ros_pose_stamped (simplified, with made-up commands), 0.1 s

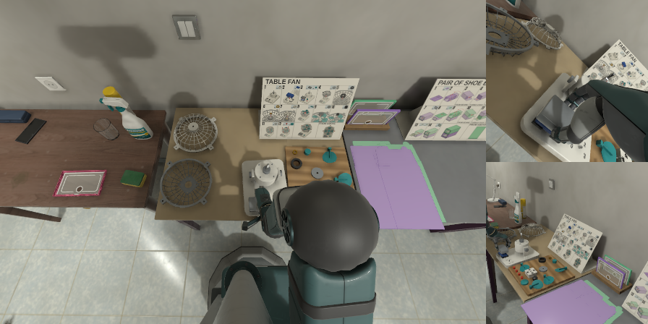R 6 421 89, -2 -1 -100, -6 100 0, 47, tips 15 15 124, 22 77 125, 4 77 125. Base. Head 90 65. Camera -60 233 884, 0 42 -91, 100 0 0
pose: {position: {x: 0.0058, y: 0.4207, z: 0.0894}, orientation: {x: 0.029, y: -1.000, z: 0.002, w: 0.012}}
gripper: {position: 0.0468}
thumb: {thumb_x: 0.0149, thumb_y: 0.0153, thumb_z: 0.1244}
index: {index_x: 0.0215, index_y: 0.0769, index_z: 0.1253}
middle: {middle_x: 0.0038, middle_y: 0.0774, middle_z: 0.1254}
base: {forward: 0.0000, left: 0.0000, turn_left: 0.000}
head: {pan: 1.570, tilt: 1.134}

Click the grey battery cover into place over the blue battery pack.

pose: {position: {x: 0.0066, y: 0.4207, z: 0.0785}, orientation: {x: 0.029, y: -0.999, z: 0.002, w: 0.012}}
gripper: {position: 0.0320}
thumb: {thumb_x: 0.0178, thumb_y: 0.0479, thumb_z: 0.1163}
index: {index_x: 0.0208, index_y: 0.0556, index_z: 0.1203}
middle: {middle_x: 0.0040, middle_y: 0.0659, middle_z: 0.1228}
base: {forward: -0.0001, left: 0.0000, turn_left: 0.000}
